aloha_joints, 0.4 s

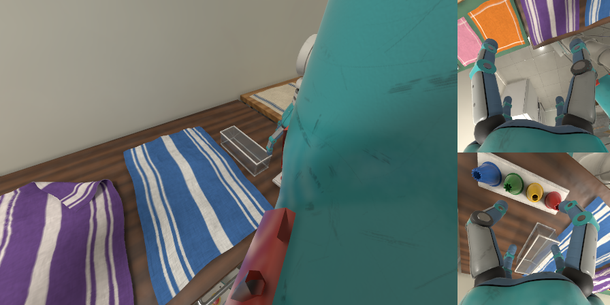R joints 17 98 -83 139 34 -44 24, 129 -420 939, 0 1 -100, 68 73 1, 101, tips 0 -58 124, 57 0 124, 0 57 124, -56 0 124. L joints 79 64 -44 109 -76 113 -25, 405 260 1310, 0 0 -100, 0 -100 0, 126, tips 0 73 123, 73 0 123, 0 -73 123, -73 0 123. Torso joints 633. Base. Head -60 45. Camera 117 -70 1229, 36 -61 -71, -86 -51 0
[1.373, 1.108, -0.765, 1.896, -1.327, 1.971, -0.428, 1.00, 0.000, 0.073, 0.123, 0.073, 0.000, 0.123, 0.000, -0.073, 0.123, -0.073, 0.000, 0.123, 0.295, 1.718, -1.445, 2.434, 0.592, -0.776, 0.419, 0.80, 0.000, -0.058, 0.124, 0.057, 0.000, 0.124, 0.000, 0.057, 0.124, -0.056, 0.000, 0.124, 0.633, 0.000, 0.000, 0.000, -1.039, 0.791]

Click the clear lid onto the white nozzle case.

[1.373, 1.108, -0.765, 1.895, -1.327, 1.971, -0.428, 1.00, 0.000, 0.073, 0.123, 0.073, 0.000, 0.123, 0.000, -0.073, 0.123, -0.073, 0.000, 0.123, 0.455, 1.661, -1.448, 2.366, 0.791, -0.832, -0.062, 0.88, 0.000, -0.062, 0.123, 0.062, 0.000, 0.123, 0.000, 0.063, 0.123, -0.062, 0.000, 0.124, 0.633, 0.000, 0.000, 0.000, -1.038, 0.790]
